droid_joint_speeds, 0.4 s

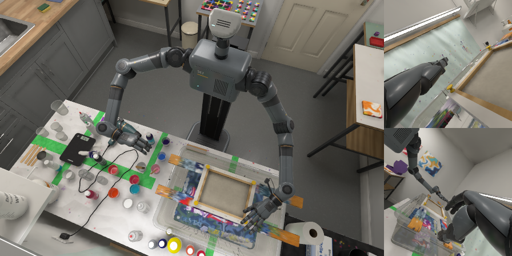R joints 41 70 -59 77 -15 71 72, 539 -202 366, 0 63 -78, 1 78 63, 55, tips 17 11 124, 27 82 125, 6 83 125, -16 82 121. L joints 4 47 2 68 -63 43 100, 612 428 265, 48 -26 -84, -76 36 -54, 28, tips 58 -103 74, 33 -143 97, 6 -153 101, -22 -144 97. Torso joints 801. Base. Camera 804 178 1365, -42 -18 -89, -41 91 1

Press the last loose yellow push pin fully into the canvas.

[-0.01, 0.01, 0.01, 0.03, 0.00, -0.01, 0.00, 0.43, 0.000, 0.000, 0.000, 0.000, 0.000, 0.000, 0.000, 0.000, 0.000, 0.000, 0.000, 0.000, 0.72, -0.20, -0.40, -0.93, -0.02, 0.36, -0.51, 0.70, 0.000, 0.000, 0.000, 0.000, 0.000, 0.000, 0.000, 0.000, 0.000, 0.000, 0.000, 0.000, 0.000, 0.000, 0.000, -0.003]
